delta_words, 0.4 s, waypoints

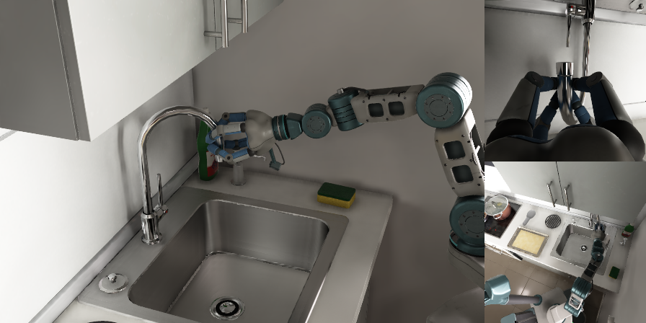R -88 633 1288, -95 26 17, -30 -68 -67, 11, tips 0 -17 155, 16 0 154, 0 13 153, -13 0 153. Camera 1790, -1 47 88, 100 2 0

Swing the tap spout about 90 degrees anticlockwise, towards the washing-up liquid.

R left 6 away 38 ccw 3 open 1t500501500i502499501m500503502r496500502
